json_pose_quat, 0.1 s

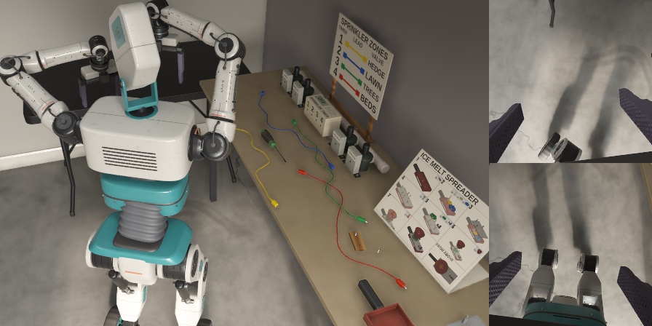R 372 25 1177, 0 0 -100, 0 -100 0, 128. L 405 294 1029, 18 18 -97, 71 -71 0, 128. Base. Camera -1152 -481 2070, 77 9 -63, 15 -99 4
{"right": {"position": [0.372, 0.025, 1.177], "rotation": [0.001, -1.000, 0.000, -0.001], "gripper": 0.128}, "left": {"position": [0.405, 0.294, 1.029], "rotation": [0.048, -0.917, -0.379, -0.119], "gripper": 0.128}, "base": [0.000, 0.000, 0.000]}

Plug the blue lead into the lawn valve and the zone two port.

{"right": {"position": [0.372, 0.023, 1.177]}, "left": {"position": [0.405, 0.293, 1.029], "rotation": [0.048, -0.916, -0.379, -0.120]}, "base": [0.051, -0.003, -0.125]}
